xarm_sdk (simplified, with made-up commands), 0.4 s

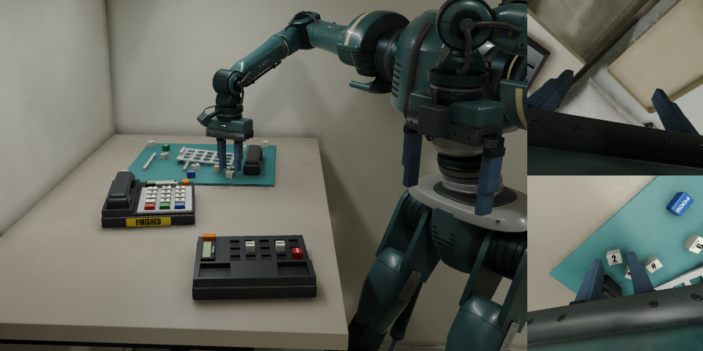R 281 -472 41, -1 1 -100, 49 -87 -1, 34. L 397 309 238, 0 0 -100, 0 100 0, 110. Base. Camera 980 802 497, -50 -80 -32, -85 53 1
right.set_servo_cartesian([281.2, -471.5, 41.3, -179.3, 0.1, 29.4])
right.set_gripper_position(259)
left.set_servo_cartesian([397.4, 309.4, 237.7, -180.0, 0.0, -180.0])
left.set_gripper_position(850)
base.move(0.0, 0.0, 0.0)

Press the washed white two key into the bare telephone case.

right.set_servo_cartesian([281.0, -471.5, 27.0, -179.3, 0.1, 29.8])
left.set_servo_cartesian([397.4, 309.3, 237.6, -180.0, 0.0, -180.0])
